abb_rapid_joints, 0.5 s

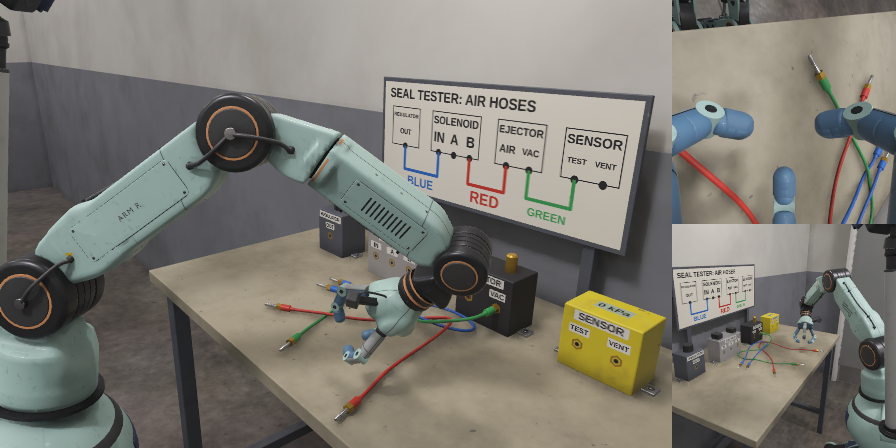R joints 44 39 79 -155 -98 80, 347 -234 927, -23 69 -69, 72 60 35, 49, tips 0 -32 134, 28 16 135, -28 16 135. Torso joints 196. Base. Camera -160 -843 1388, 59 75 -32, 79 -62 0
MoveAbsJ [43.7,38.6,79.3,-154.5,-98.3,79.6], vmax, fine, tool0;
g_MoveTo 48.6;
Set_thumb [0.0,-32.0,134.2];
Set_index [28.1,16.2,135.2];
Set_middle [-28.0,16.4,134.9];
Set_torso [196.0];
Set_base [0.0,0.0,0.0];

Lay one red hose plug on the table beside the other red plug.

MoveAbsJ [34.0,36.1,82.8,-149.9,-103.9,82.0], vmax, fine, tool0;
g_MoveTo 75.2;
Set_thumb [0.0,-45.2,146.0];
Set_index [39.1,23.2,147.2];
Set_middle [-39.0,22.4,146.9];
